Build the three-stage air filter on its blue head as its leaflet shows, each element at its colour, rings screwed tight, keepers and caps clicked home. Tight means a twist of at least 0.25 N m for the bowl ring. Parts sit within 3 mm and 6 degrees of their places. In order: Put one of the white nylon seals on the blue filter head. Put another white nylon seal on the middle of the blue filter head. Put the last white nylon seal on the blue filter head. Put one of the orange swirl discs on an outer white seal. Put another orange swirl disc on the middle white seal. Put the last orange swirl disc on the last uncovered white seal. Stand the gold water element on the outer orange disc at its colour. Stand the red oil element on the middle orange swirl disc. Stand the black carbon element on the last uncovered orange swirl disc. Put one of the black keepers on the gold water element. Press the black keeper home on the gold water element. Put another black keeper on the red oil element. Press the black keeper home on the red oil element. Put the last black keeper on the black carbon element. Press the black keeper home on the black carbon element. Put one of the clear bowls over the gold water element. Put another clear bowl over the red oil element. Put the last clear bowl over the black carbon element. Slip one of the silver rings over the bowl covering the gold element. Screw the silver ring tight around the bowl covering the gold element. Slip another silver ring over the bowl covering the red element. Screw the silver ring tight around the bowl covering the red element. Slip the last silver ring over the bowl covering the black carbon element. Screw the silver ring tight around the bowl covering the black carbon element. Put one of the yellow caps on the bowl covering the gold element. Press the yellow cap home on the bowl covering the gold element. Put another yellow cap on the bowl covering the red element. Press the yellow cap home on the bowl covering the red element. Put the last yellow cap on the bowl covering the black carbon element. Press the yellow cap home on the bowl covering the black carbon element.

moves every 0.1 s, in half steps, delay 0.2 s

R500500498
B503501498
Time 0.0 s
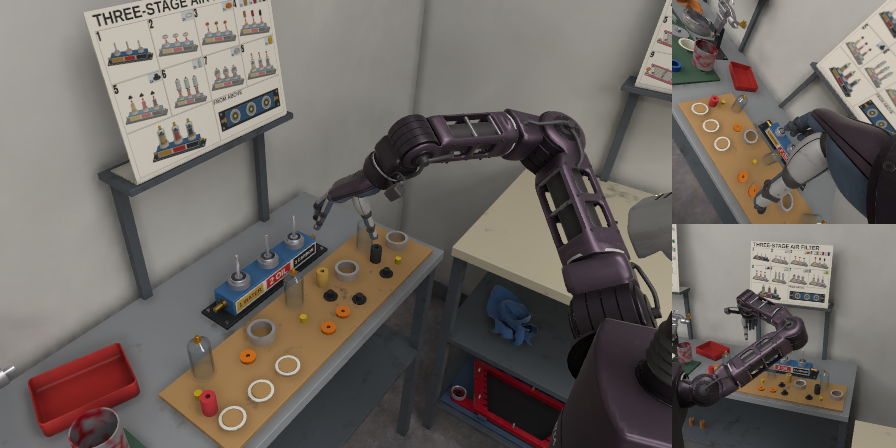C535 R513632434500600500405500530081t513490603i518589604m503590605r489590602l476588586e599598451

B512503494
B524505488
B536508481
R490502500 B547510476
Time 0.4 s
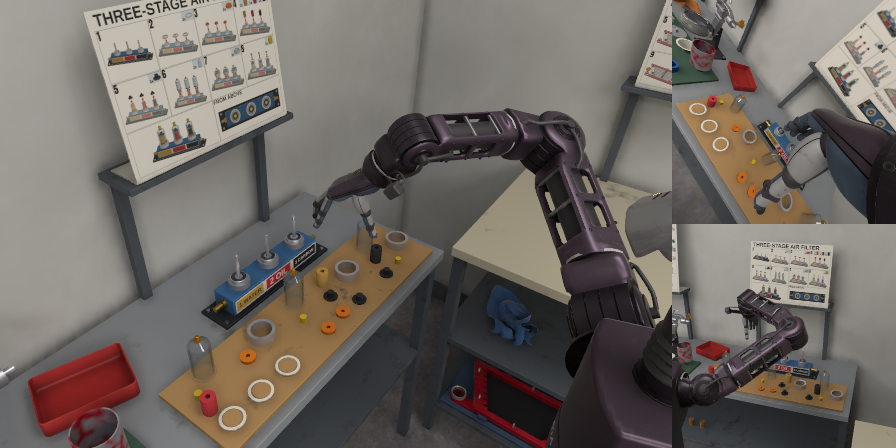C535 R512631436499600500405499531081t513490603i518589604m503590605r489590602l476588586e597598451

B556512472
B561512468
B563513467
B564513467
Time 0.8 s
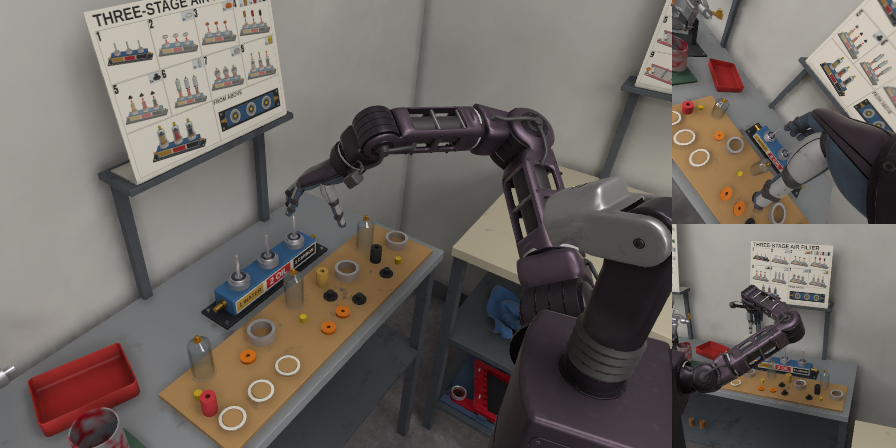C535 R498631445500600500407500538081t513490603i518589604m503590605r489590602l476588586e586598454

B564513467
B559511469
R502500498 B553511473
B544509477
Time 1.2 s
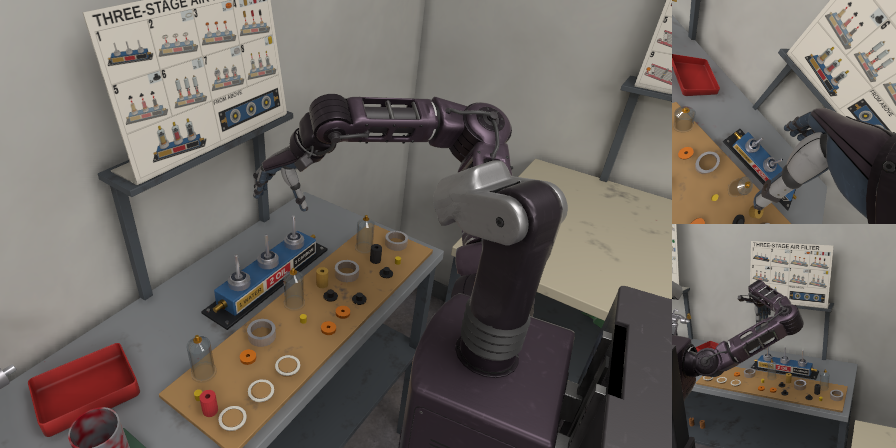C535 R481632459500600500412500547081t513490603i518589604m503590605r489590602l476588586e570598459

B532507483
B521505489
B509502495
hold
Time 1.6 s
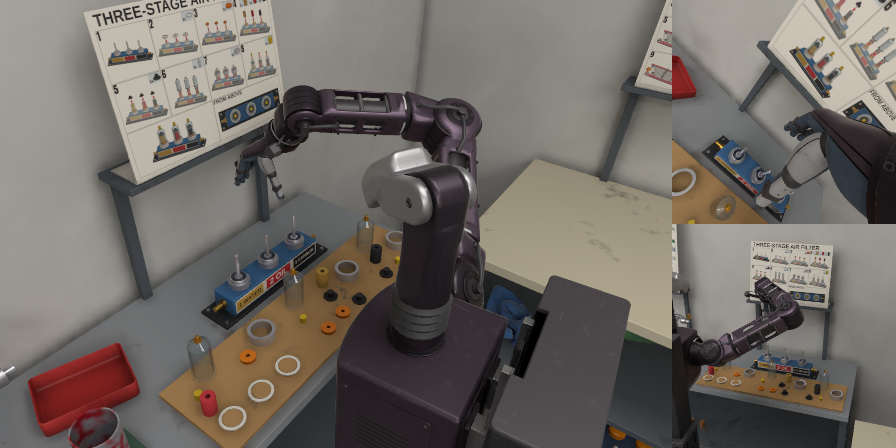C535 R472632468500600500414500552081t513490603i518589604m503590605r489590602l476588586e560599464

hold
hold
hold
hold
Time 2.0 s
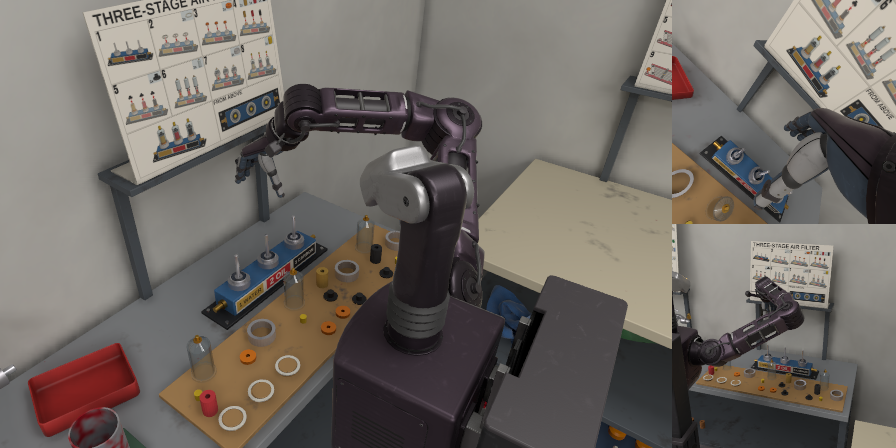C535 R472632469500600500415500552081t513490603i518589604m503590605r489590602l476588586e559598464

R500494498
R502482498e502486500
R502472498e502474502
R499462496e502462502
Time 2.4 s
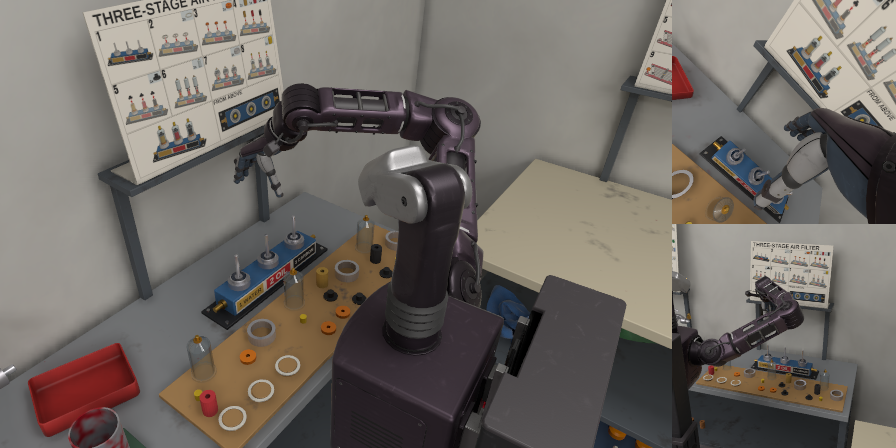C535 R472631469500600500415500552081t513490603i518589604m503590605r489590602l476588586e558598464

R499454496e502458500
R500444498e500456498
R500448498e500458500
R499454496e502458500
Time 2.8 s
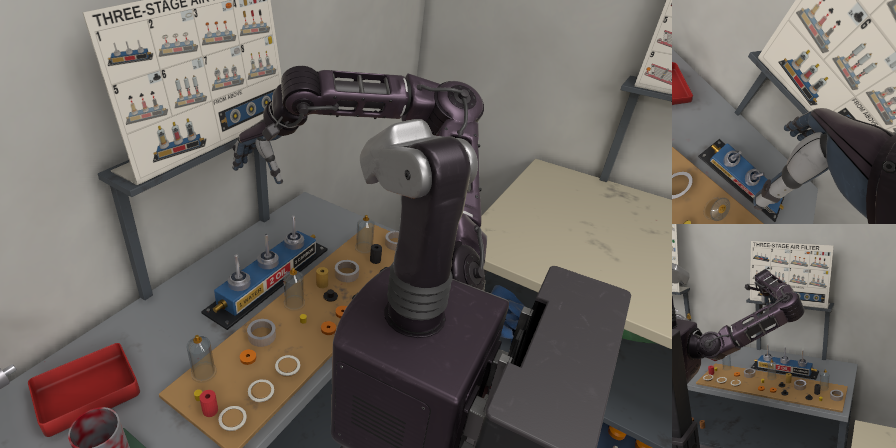C535 R472623469500600500415500552081t513490603i518589604m503590605r489590602l476588586e558591464

R499462496e502460502
R500458498e502458502
R500454498e502456502
R500452498e502456500
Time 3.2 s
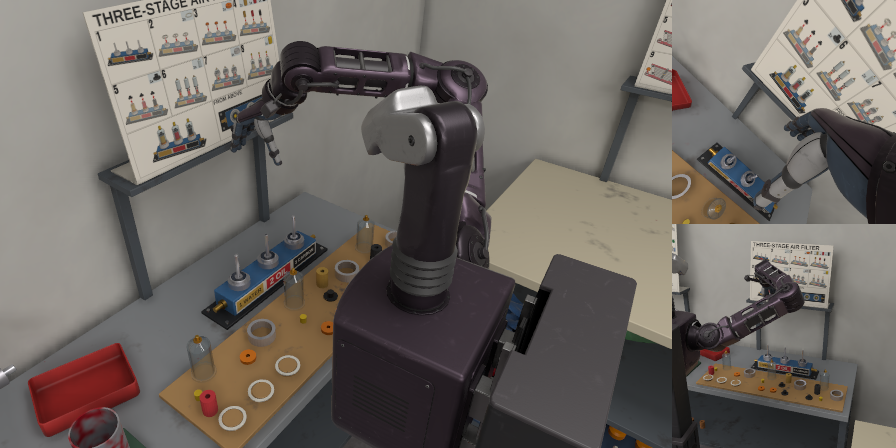C535 R472613469500600500415500552081t513490603i518589604m503590605r489590602l476588586e558582464

R499456496e502458500
R499460496e502460500
R500456498e502460500
R500458498e502462502
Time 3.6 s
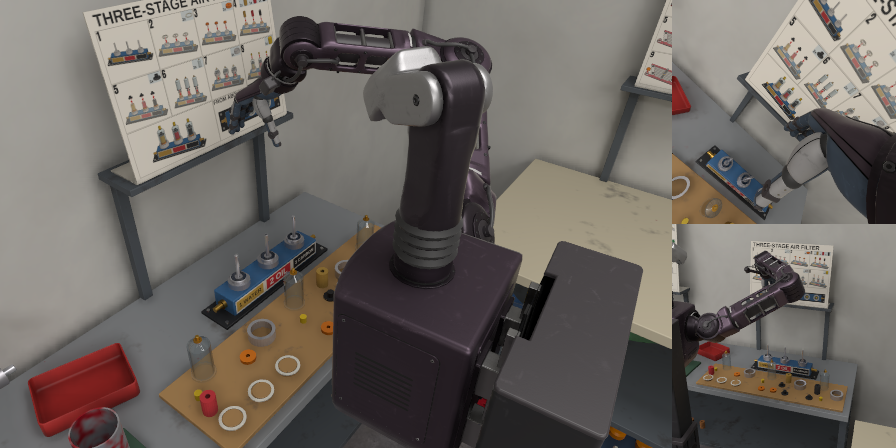C535 R472604469500600500415500552081t513490603i518589604m503590605r489590602l476588586e558573464

R499456496e502460502
R499458496e502458502
R500456498e502456500
R500456498e502458502
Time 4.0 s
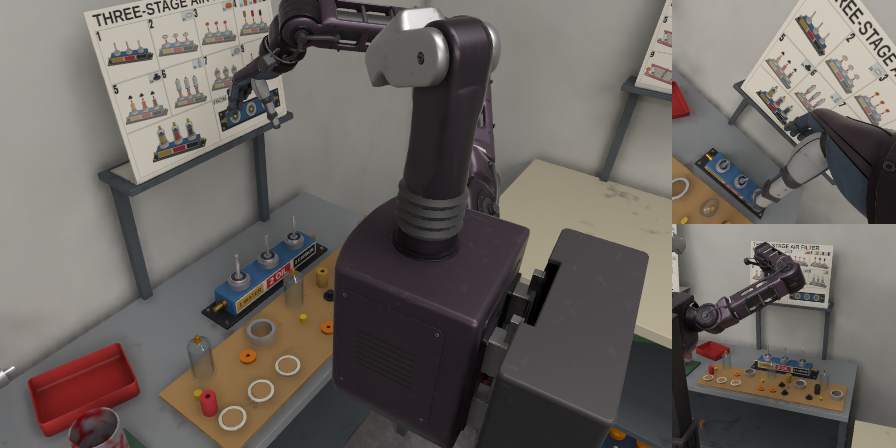C535 R472596469500600500415500552081t513490603i518589604m503590605r489590602l476588586e558564464

R500454498e502458502
R499454496e502456502
R499456496e502456500
R499462496e502460502
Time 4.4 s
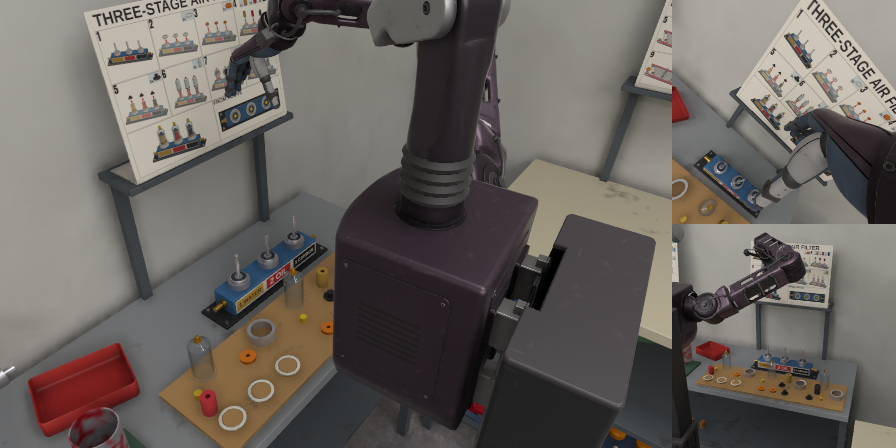C535 R472586469500600500415500552081t513490603i518589604m503590605r489590602l476588586e558555464

R500470498e504466501
R500482498e504478501
hold
hold
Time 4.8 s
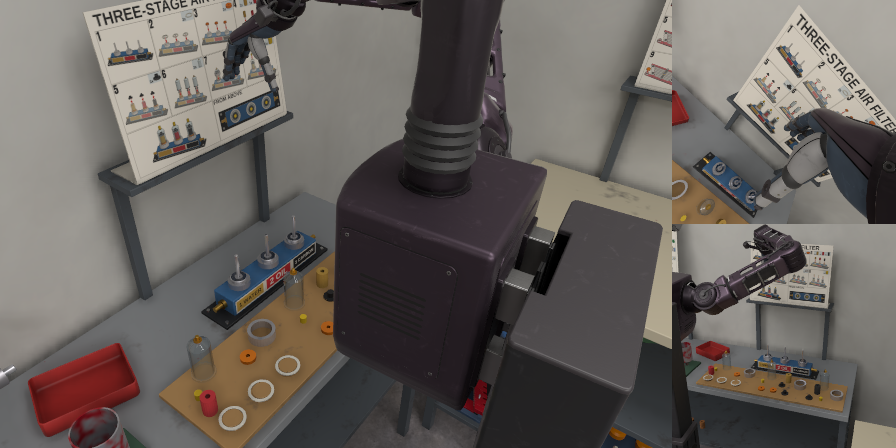C535 R472579469500600500415500552081t513490603i518589604m503590605r489590602l476588586e558546464

hold
hold
R499496496
Rm500498500
Ri498500500m500483498r500489501l500497502
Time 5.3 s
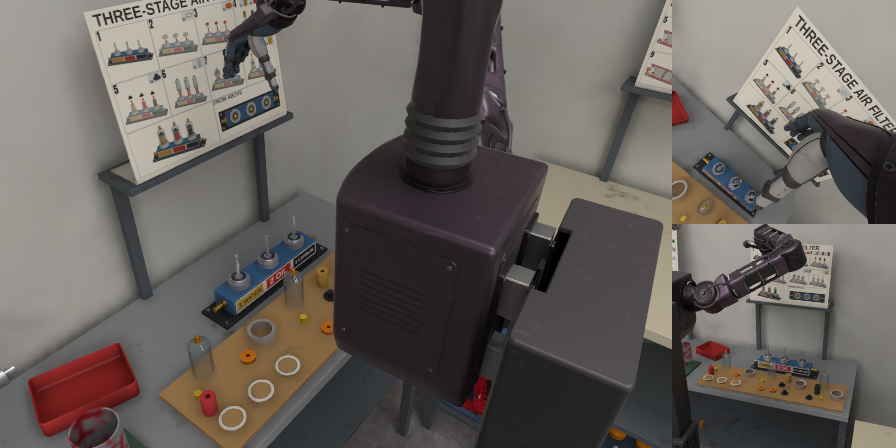C535 R472579469500600500415500552081t513490603i518589604m503590605r489590602l476588586e558545464

Ri496500500m500460486r500467495l501480506
Ri496500500m501452466r501448474l505453495
Ri497500500m502465461r502456458l506448471
Rm502485471r502477459l504466461
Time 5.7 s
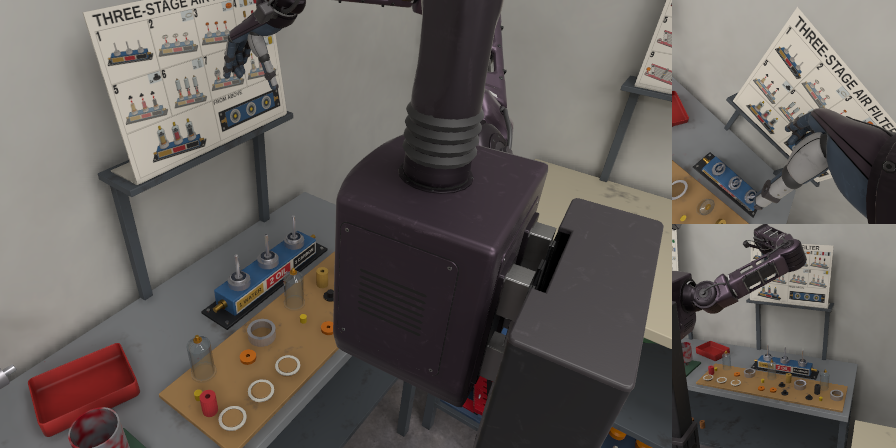C535 R472579469500600500415500552073t513490603i515589604m503561599r489568601l477576591e558545464

Rr500495477
Rr500500492l500501488
Rr500500498l500501496
R499500496m500500499r501500499l500501497
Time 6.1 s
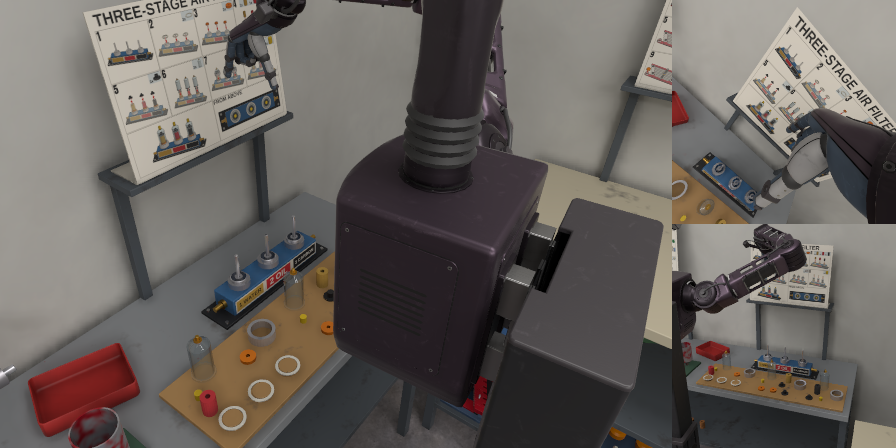C535 R472579469500600500415500552061t513489603i513589604m505536563r491534557l482532554e558545464

R497504492496500501500l501500498
R489508484490498502500r500500499
R484514474482498503500
R478518465476498504500
R473522458468498503500
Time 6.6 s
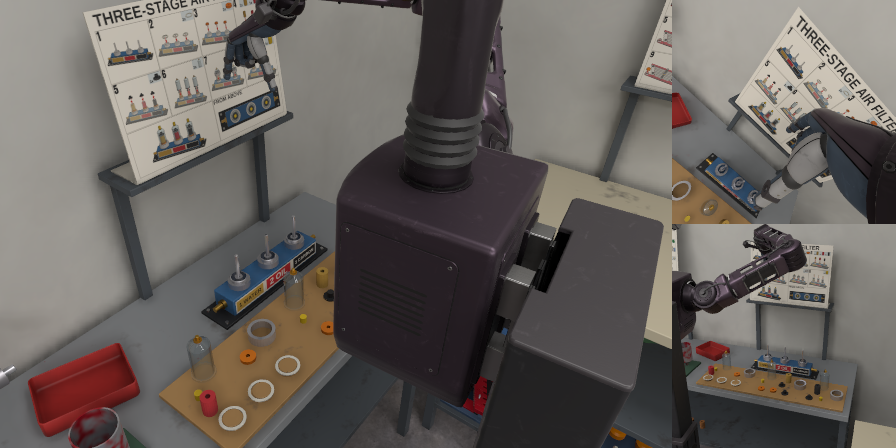C535 R471579468499600497415501552061t513489603i513589604m505536562r492534556l482533551e558546464

R469524448462498504500e478522512
R464526441454498506500e474530515
R461526436448500507500e472534515
R460522430440502506500e472536515
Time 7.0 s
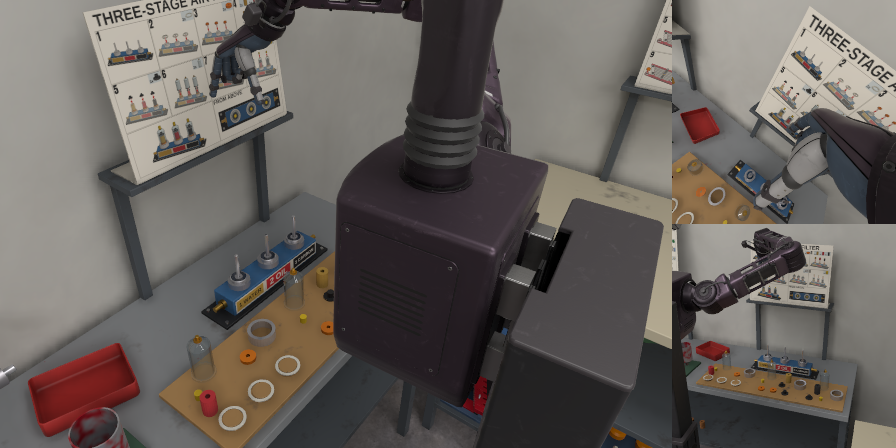C535 R466584459497597476414510550061t513489603i513589604m505536562r492534556l482533550e554548466

R457518426434506505500e470542515
R455512426426510504500e470548515
R452506433421516503500e470554513
R452500443415520500500e474560513
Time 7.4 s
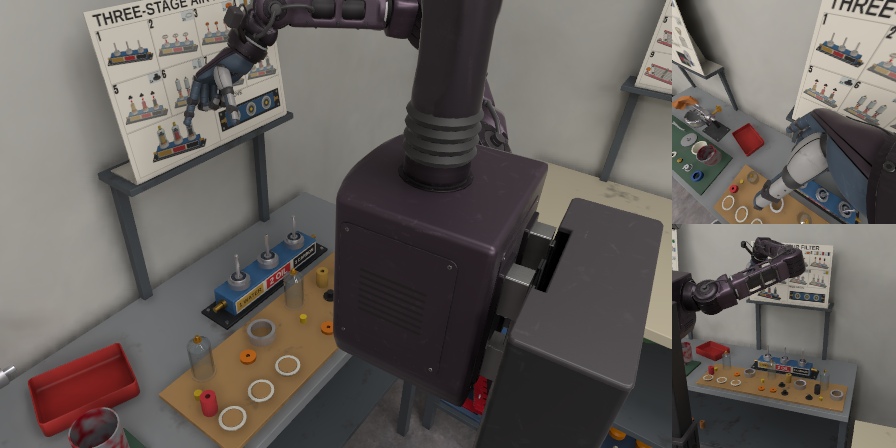C535 R457588445493579439414525544061t513489603i513589604m505536562r492534556l482533550e547555469

R448496456408524497500e473568511
R447496472406530496500e475572508
R444498493401536490500e481576505
R445502511396542483500
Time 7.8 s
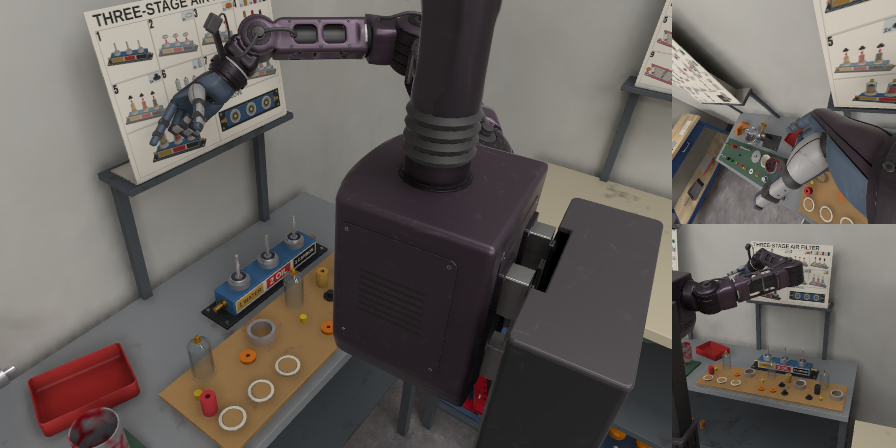C535 R446587432482533407419548533061t513489603i513589604m505536562r492534556l482533550e541566471

R446502519382548471500e496588499
R455500520371550459500e501586496
R465506522364546452500e505574493
R474520525360542449500e506576489
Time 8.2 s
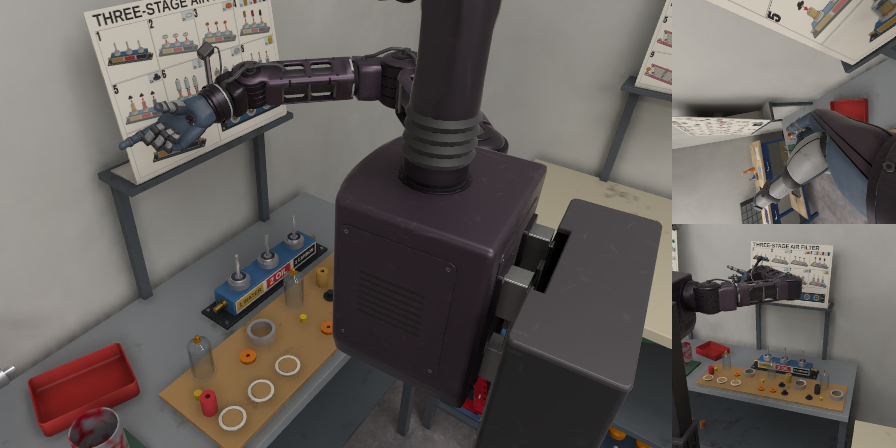C535 R434585434455467417433573508061t513489603i513589604m505536562r492534556l482533550e537582472

R478542524354538450500
R481568517352536452500
R483600509358536453500
R492624501370536453500
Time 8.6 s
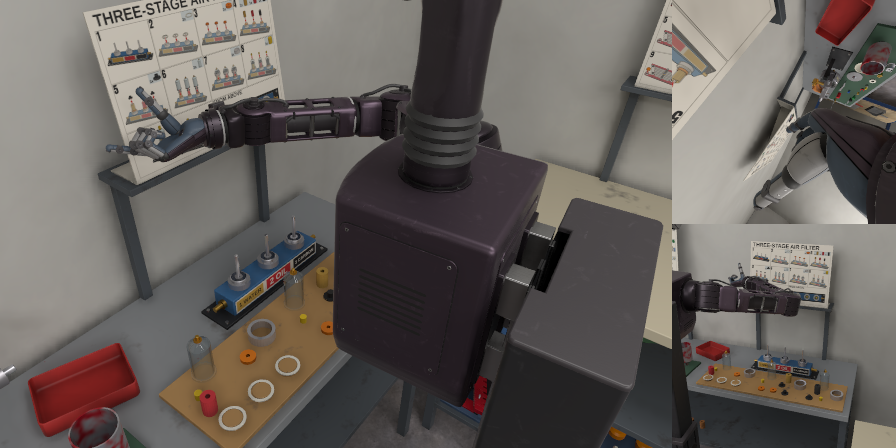C535 R427588442421440489453571447061t513489603i513589604m505536562r492534556l482533550e538598470

R507642495374536450500
R526648485380536449500
R544654472384536447500e526594435
R558650460392536447500e533588430
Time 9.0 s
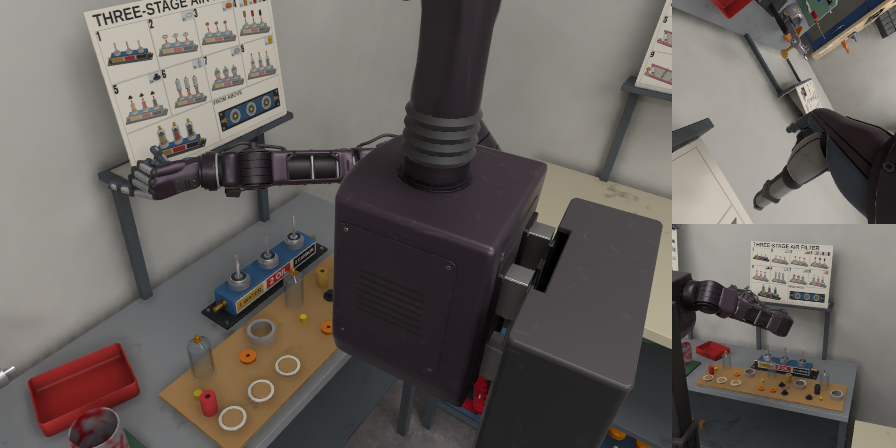C535 R425614445413491549450515415061t513489603i513589604m505536562r492534556l482533550e538618461

R571642450400536448500e539576429
R577630442406534447500e543564432
R585616437412532448500e545556432
R587598437421530450500e546546435
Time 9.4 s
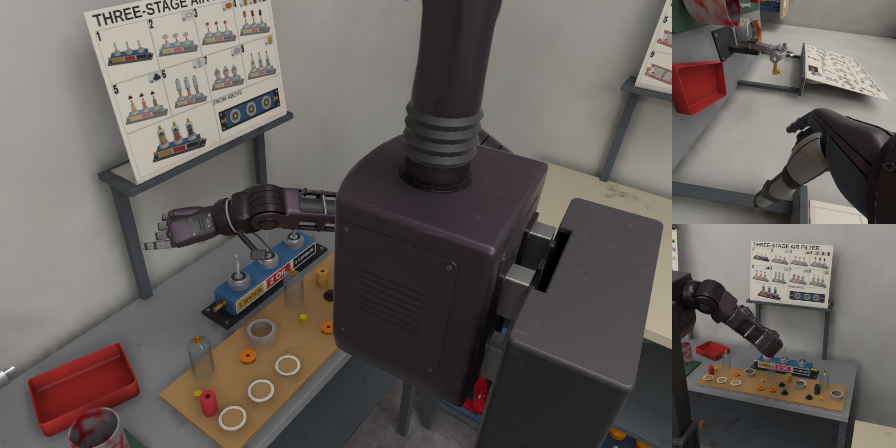C535 R434643440433554551431478431061t513489603i513589604m505536562r492534556l482533550e544636447

R585578437432528455500e543536440
R579566440438526458500e541530444
R572552443447522462500e538524449
R563538451456518467500e533516456
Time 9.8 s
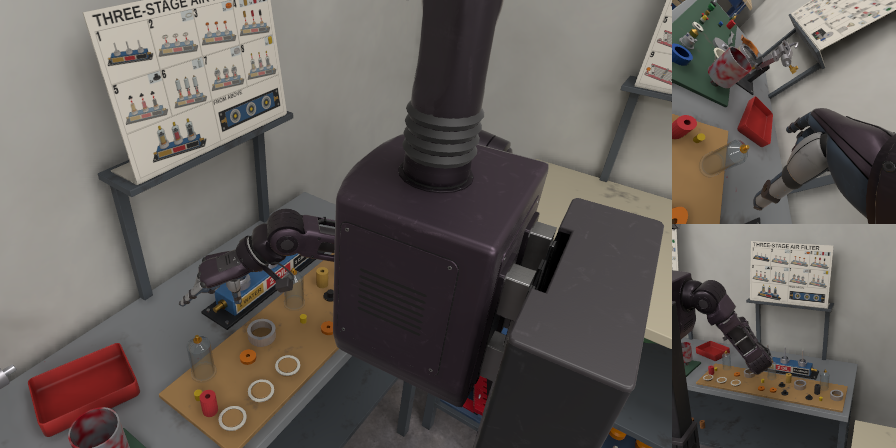C535 R455669425472595510408476469061t513489603i513589604m505536562r492534555l482533550e553646434

R554528458465514471500e528512463
R543520466472510478500e522508472
R532514474479508483500e517506479
R520508485488506490500
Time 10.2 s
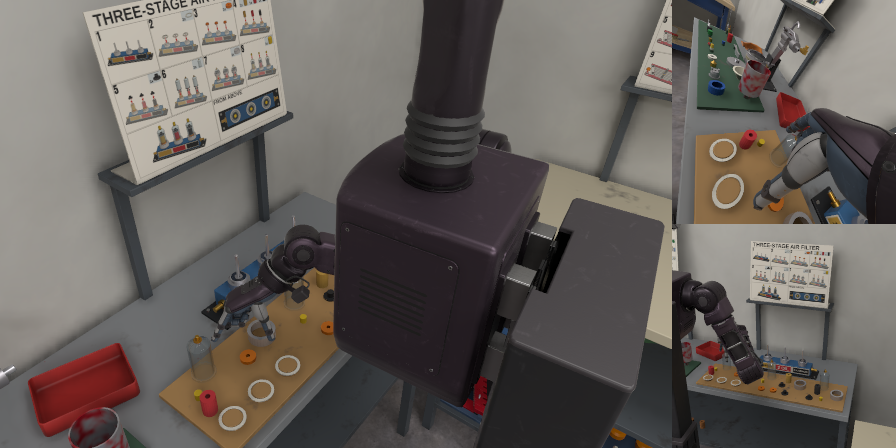C535 R469677414492598482401490487061t513489603i513589604m505536562r492534556l482533550e560649424

R509504492495502495500
hold
hold
hold
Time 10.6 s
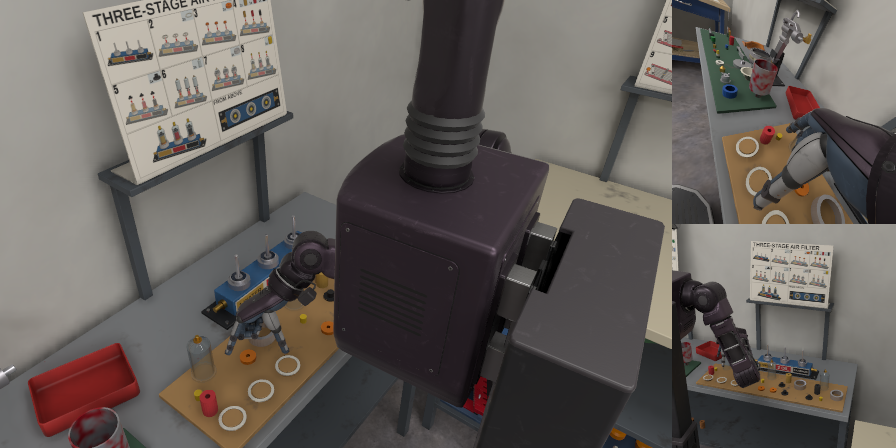C535 R475680409501595469400499493061t513489603i513589604m505536562r492534556l482533550e563650421

R498500498
hold
R495500497
hold
hold
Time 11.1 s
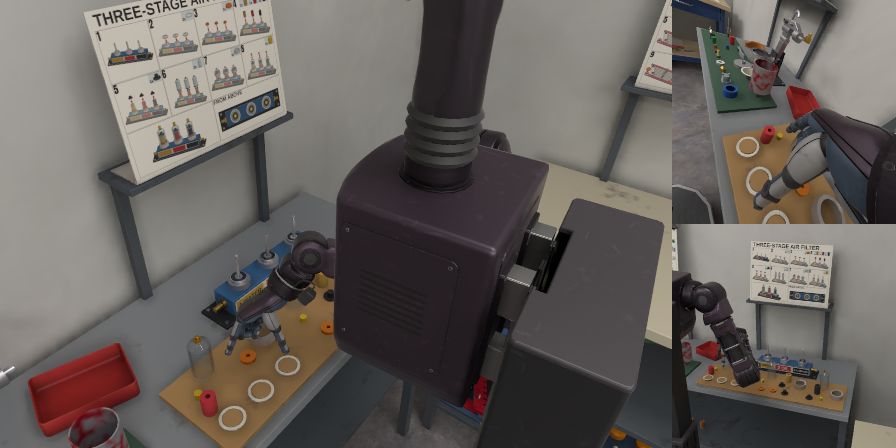C535 R475680409501595469400499493061t513489603i513589604m505536562r492534556l482533550e563650421

hold
R500516498t500508501i500493501
R500534498500498500500t500512501i500489501
R500554498500496500500t500508501i500492501
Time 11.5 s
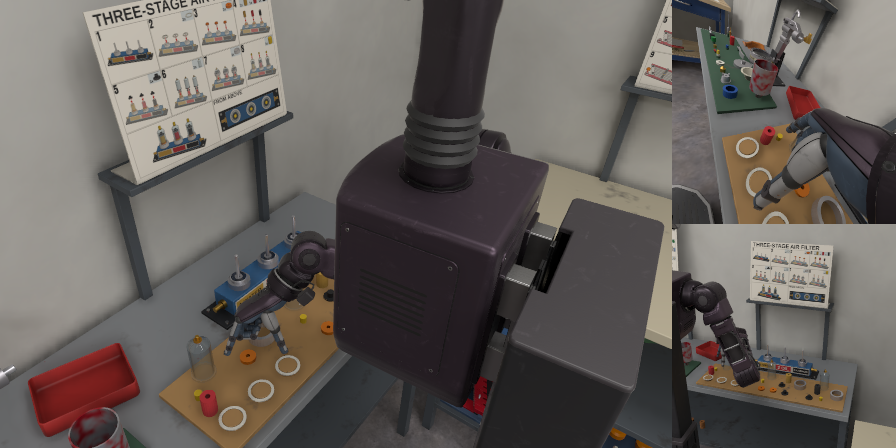C535 R475680409501595469400499493060t513490603i513589604m505536562r492534555l482533550e562650421

R500568498500496500500t500505500i500494500
R499574496500496500500t500505501i500494501
R499570496500496500500t500517500i500482500m500500498r500500498l500500498
R500556498t500506500i500494500m499500500r500500499l500500499
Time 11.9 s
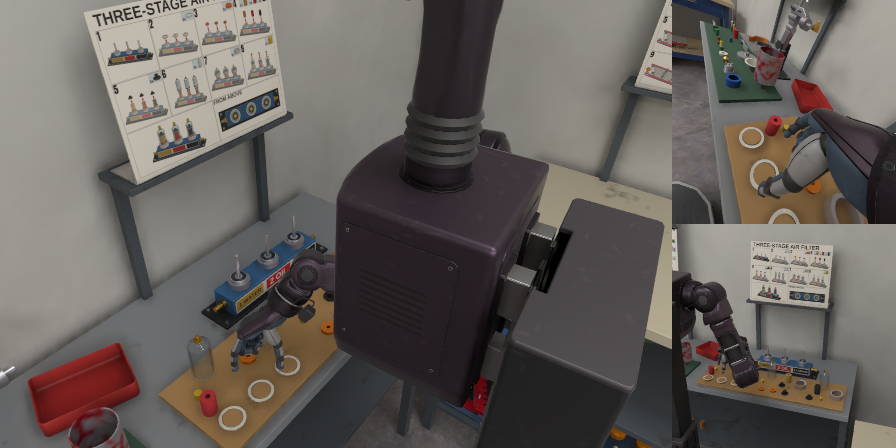C535 R475692409502595469400499490044t513500605i513578605m505536562r492534556l482533550e563651420

R498536498t501515499i501486499m500500498r500500498l500500498
R498518498t500492500i500510500m500500501r500500501l500500501
Rt500492500
hold
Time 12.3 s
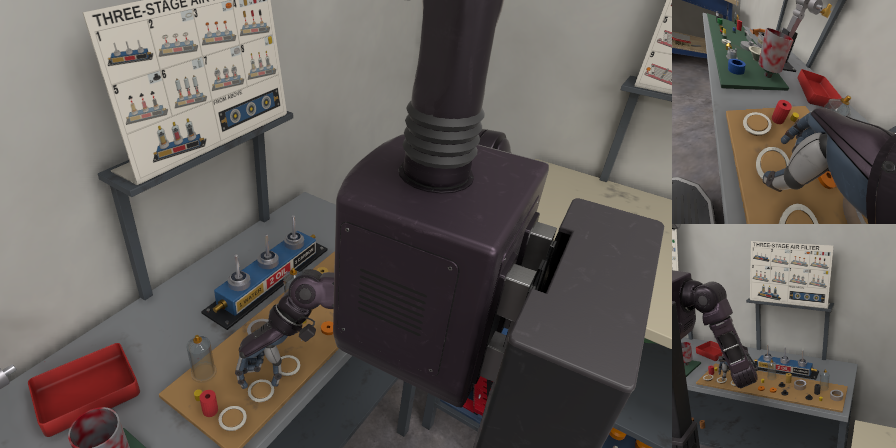C535 R475702409503595469401499489028t513511605i513566606m505536561r492534554l482533549e561651419

hold
hold
R500502500
R500506500
R500510500
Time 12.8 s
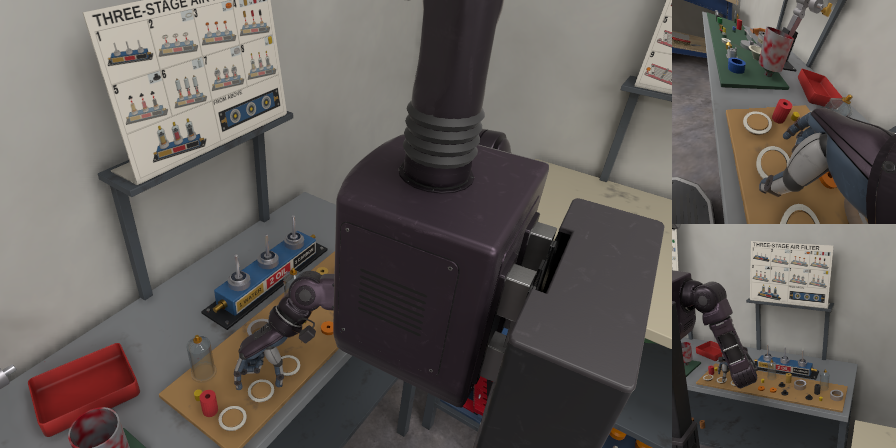C535 R475703409502595469401499489041t513503605i513576606m505536562r492533555l482533550e561651419

R500510500
R500512500
R500512498
R500512498
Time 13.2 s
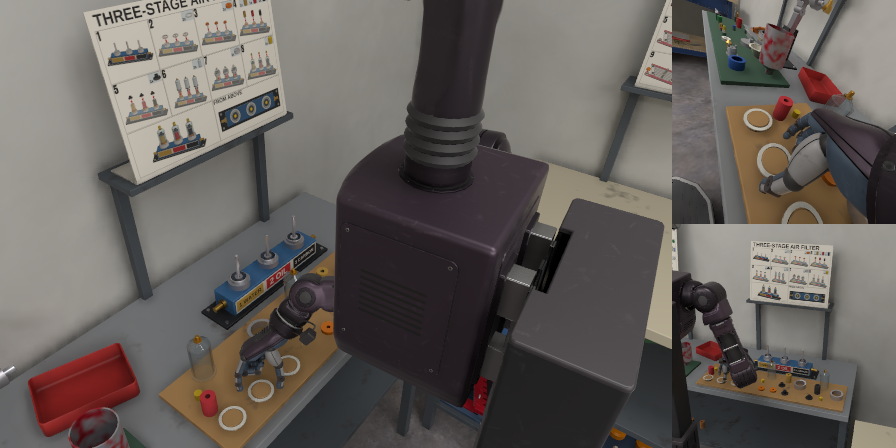C535 R475704409502595469401499489041t513503605i513576606m505536562r492534555l482533550e561651419

R500510498
hold
R498504498
R498504498
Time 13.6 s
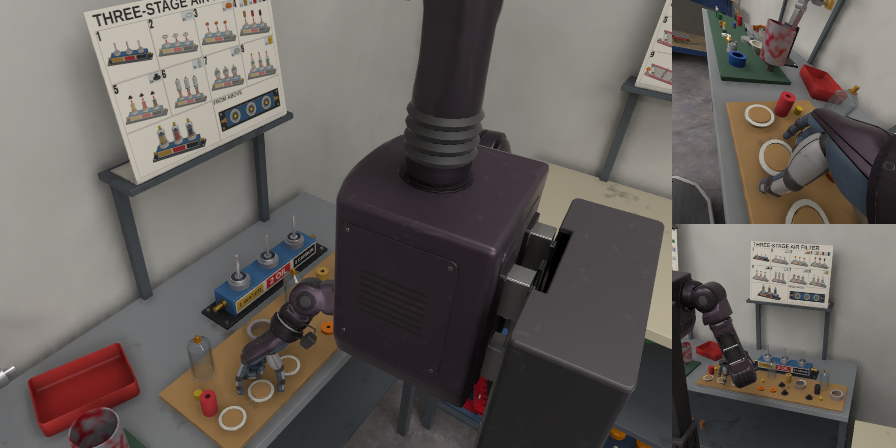C535 R475707409502595469401499489041t513503605i513576606m505536562r492534555l482533550e561652418

R498504498
R500504498
R500500498
hold
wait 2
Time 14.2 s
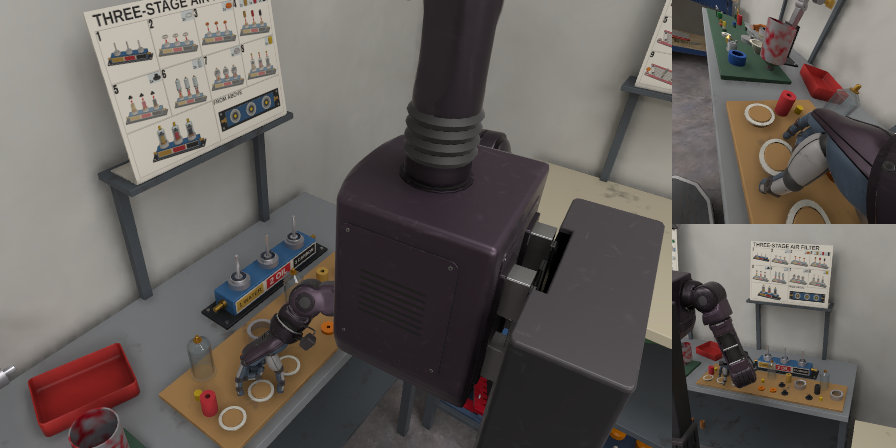C535 R475707409503595469401499489041t513503605i513576606m505536562r492534555l482533550e560652418

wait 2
R500498500t500503500i500497500
Rt499500500i500499500
Rt500503500i500497500m500500499r500500499l500500499
Ri500498500m500500498r500500498l500500498
Ri500497500m500500501r500500501l501500500
Rt500503500i500497500m500500501r500500501l500500501
Ri500497500
Rt500503500i500496500
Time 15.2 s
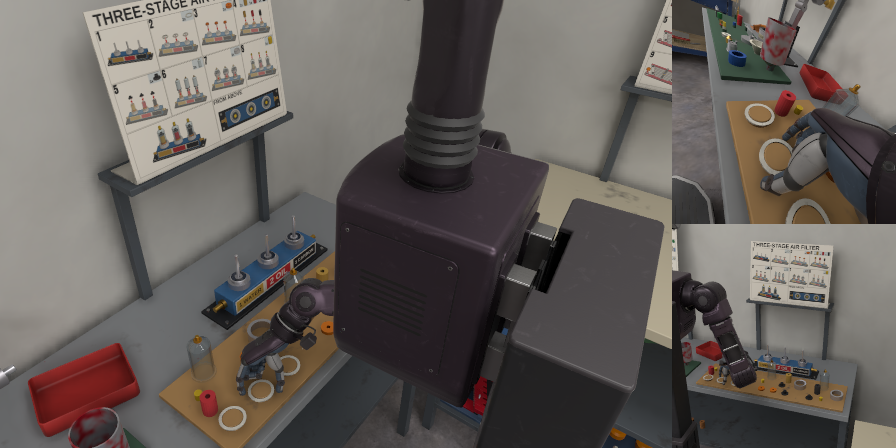C535 R475707409502595469401499489037t513505605i513573606m505536561r492533554l482533549e561652418

Rt500503500
Rt500503500
Rt500499500i500499500
Rt500502500i500496500m500500499r500500499l501500499
R500500498m500500498r500500498l501500498
Rt500503500m500500497
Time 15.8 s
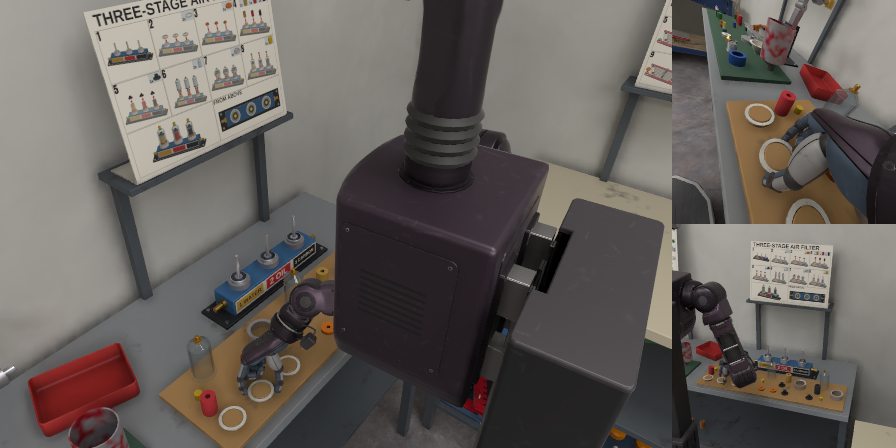C535 R475707409502595469401499489032t513508605i513569606m505536562r492533555l482533550e561652418

Rt500504499i500496499r500500498l500500498
Rm500500498r500501498
Rt500505500l500501499
Rl500501499
hold
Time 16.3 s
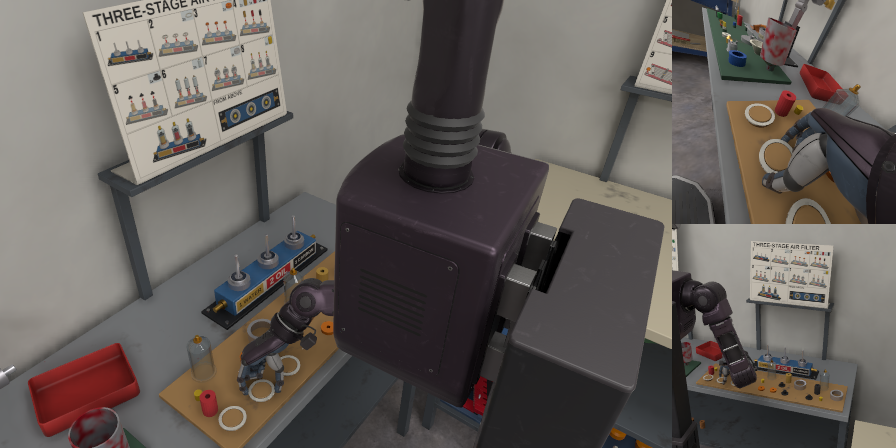C535 R475707409502595469401499489031t513508604i513567605m505536559r492534553l482533548e561652418

hold
R500498498
R500494498
R500490500
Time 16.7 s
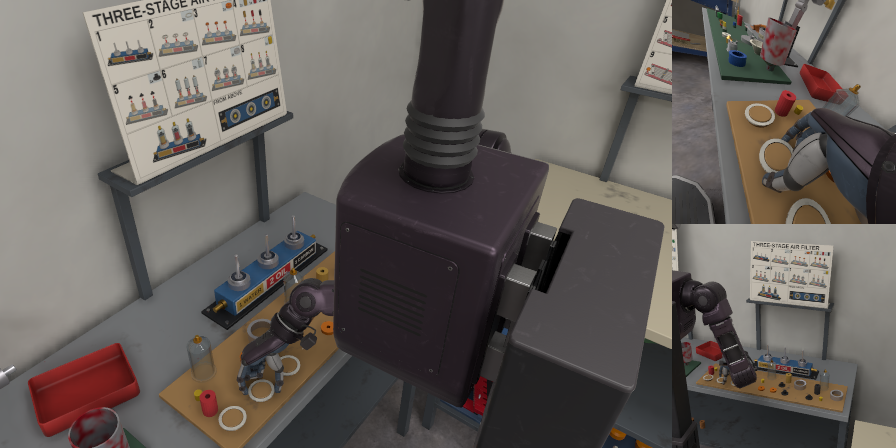C535 R475707409502595469401499489030t512509605i513567605m505536559r492534552l482534547e561652418

R498486502
R495476509500502500500
R490460524500504500500
R482448550500510500500
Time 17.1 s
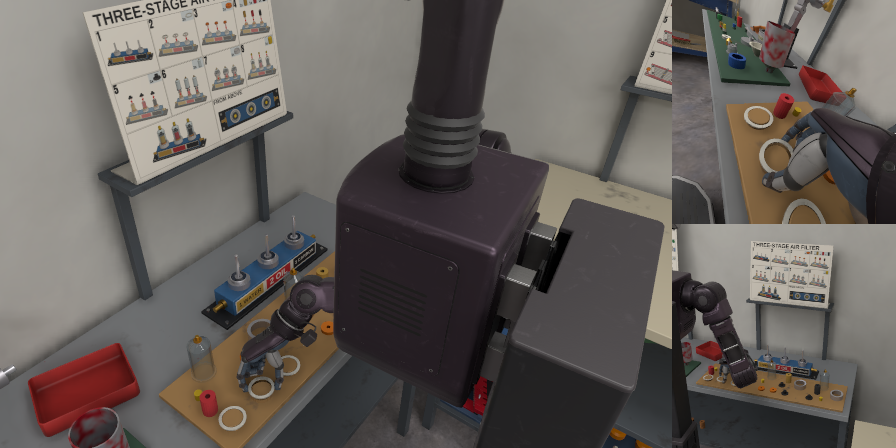C535 R475705410502595469401499489030t512509605i513567605m505536559r492534552l482534547e561651419

R476440573500516500500
R472440588500520500500
R469440594500520500500
R468440599500520500500
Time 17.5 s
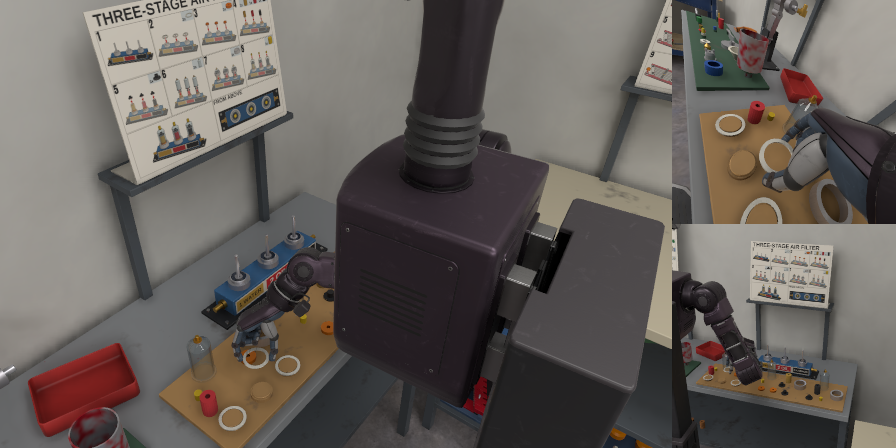C535 R472694421500595469400499497030t512509605i513567605m505536559r492534552l482534547e560650424

R470442596500520500500
R469442594502522500500
R469442592502520500500
R469440594500520500500
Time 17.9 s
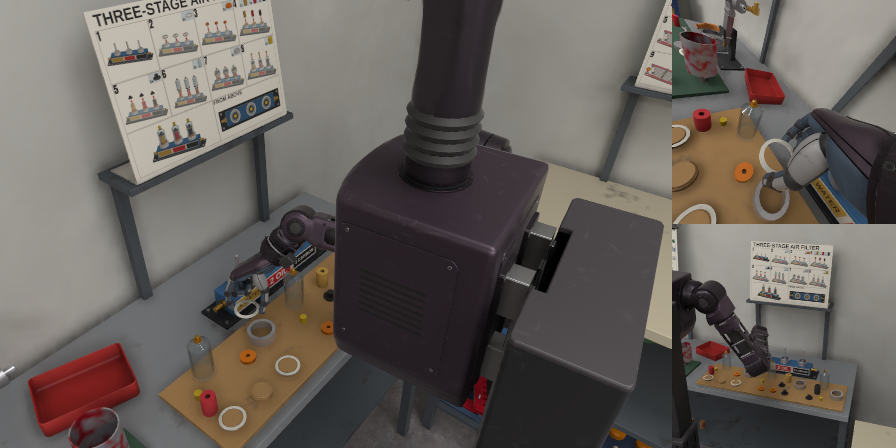C535 R465682441495595469401499512030t512509605i513567605m505536559r492534552l482534547e555646433

R470442596500520500500
R471452594500520500500
R472466588502520500500
R479500566502516500500
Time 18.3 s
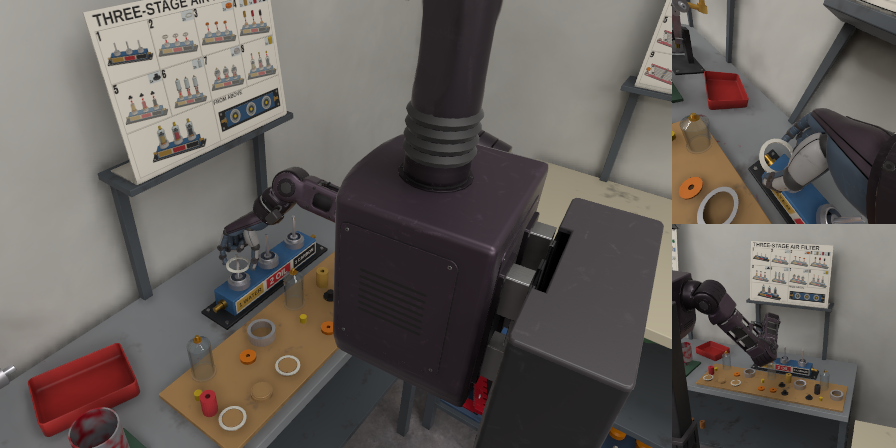C535 R459670461491595470403499526030t512509605i513567605m505536559r492534552l482534547e547640442

R485530545502512500500
R493554521
R497562509
R500566500
